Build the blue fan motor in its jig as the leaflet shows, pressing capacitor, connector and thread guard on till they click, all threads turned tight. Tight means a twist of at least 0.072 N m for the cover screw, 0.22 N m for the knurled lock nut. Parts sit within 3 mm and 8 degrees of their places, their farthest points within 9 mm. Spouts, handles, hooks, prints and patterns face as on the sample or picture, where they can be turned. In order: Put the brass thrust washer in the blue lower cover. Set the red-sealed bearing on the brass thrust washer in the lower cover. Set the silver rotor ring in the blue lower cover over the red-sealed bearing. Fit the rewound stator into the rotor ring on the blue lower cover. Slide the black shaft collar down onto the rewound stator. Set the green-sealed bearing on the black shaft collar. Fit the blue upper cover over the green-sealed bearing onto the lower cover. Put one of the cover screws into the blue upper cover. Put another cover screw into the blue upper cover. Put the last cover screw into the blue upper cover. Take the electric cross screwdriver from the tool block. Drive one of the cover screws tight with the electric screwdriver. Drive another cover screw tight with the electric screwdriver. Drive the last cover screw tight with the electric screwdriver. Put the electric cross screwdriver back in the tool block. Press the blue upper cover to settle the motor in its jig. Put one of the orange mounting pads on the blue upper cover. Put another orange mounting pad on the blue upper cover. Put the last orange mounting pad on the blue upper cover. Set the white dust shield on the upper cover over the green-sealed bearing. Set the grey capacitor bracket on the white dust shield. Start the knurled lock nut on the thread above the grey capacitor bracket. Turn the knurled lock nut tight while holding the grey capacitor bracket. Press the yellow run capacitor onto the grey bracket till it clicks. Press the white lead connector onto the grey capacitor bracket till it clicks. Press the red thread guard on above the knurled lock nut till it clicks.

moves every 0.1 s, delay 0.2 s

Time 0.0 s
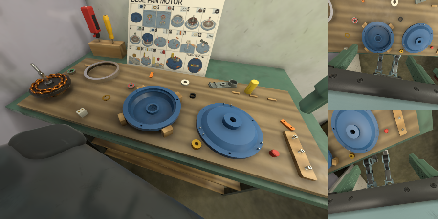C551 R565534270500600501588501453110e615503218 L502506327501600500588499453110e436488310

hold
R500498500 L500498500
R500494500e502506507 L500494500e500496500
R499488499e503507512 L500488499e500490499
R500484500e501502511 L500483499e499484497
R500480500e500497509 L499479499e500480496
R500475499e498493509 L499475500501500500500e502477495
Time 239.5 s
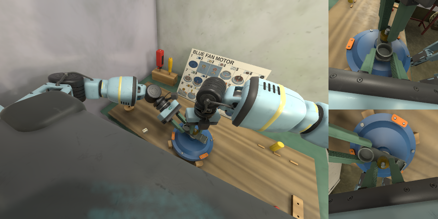C551 R536614313499600500600501493027e597553269 L526619319569547445438500421033e416571332

R500500500500552498500
R500501500499552499500
R501501500499552499500
R501501500499552499500
R501501500499552499500
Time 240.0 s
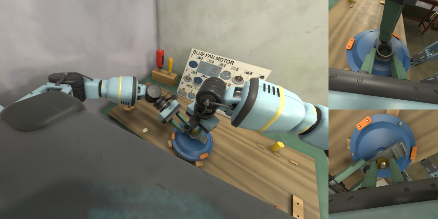C551 R536614313499600500549500413027e597555269 L526619319569547445438500421033e416571332

R501501499499551499500
R501501499500551499500
R501501499500552499500
R501500499500552499500
R501500499500552499500
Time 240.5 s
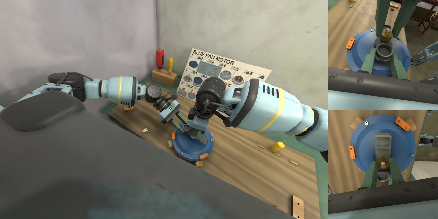C551 R536614313500600500455500411027e597557268 L526619319569547445438500421033e416571332

R501500499500552499500e500501500
R501500499500552499500
R500500499500551499500
R500500499499552499500
R500500498499552499500
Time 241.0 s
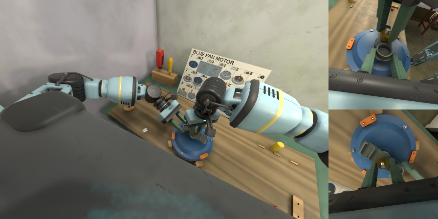C551 R536614313499600500401499489027e597558268 L526619319569547445438500421033e416571332

R500500498499552499500
R500500499499552499500
R500500499499551499500
R500500499499551499500
R499500499499552499500
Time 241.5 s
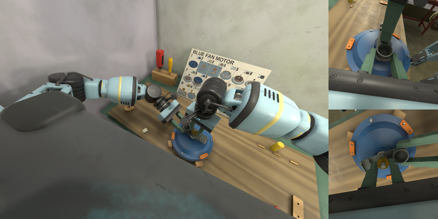C551 R536615313499600501443499582027e597562267 L526619319569547445438500422033e416571332

R499500499499552499500
R499500499499551500500
R499500499499540500500
R499500499499519500500
hold
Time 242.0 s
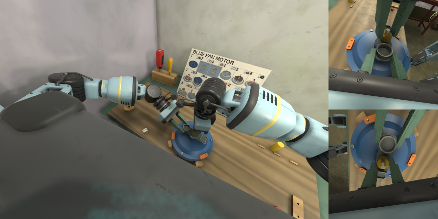C551 R536615313500600500530500595027e596566267 L526619319569547445438500422033e416571332

hold
R499500499500500501510
R499500499500500501508
hold
hold
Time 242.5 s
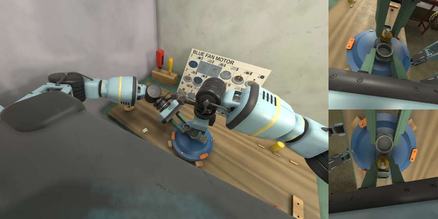C551 R536615313500600500535500594035e596566267 L526619319569547445438500422033e416571332

R501500501500496500500
R501500501500478500500
R500499500500458500500
R500498500500450500500
R500498500500449500500
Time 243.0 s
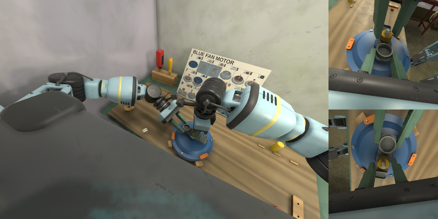C551 R536615313500600500512500599035e596565267 L526619319569547445438500422033e416571332

R500500500500448501500
R500500500500448501500
R501500500500449500500
R500500500500448500500
R499500500500448501500
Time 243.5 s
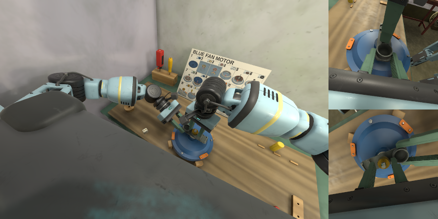C551 R536614313500600500424500565035e597562268 L526619319569547445438500422033e416571332

R500499500501448501500
R501500500501449501500
R500500500500449500500
R500500500500449500500
R500500500500449501500
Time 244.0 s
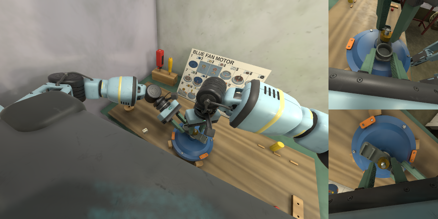C551 R536614313500600500404500473035e597559268 L526619319569547445438500422033e416571332

R500500500500448501500
R500500500500448500500
R500500500500448500500
R500500500500449501500
R500501500500449501500
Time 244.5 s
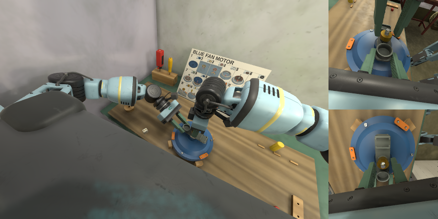C551 R536614313500600500470500405035e597557269 L526619319569547445438500421033e416571332

R500501500500448500500e500493501
R500501500500448500500
R500501500500451501500
R500501500500470501500
R500500500500490500500
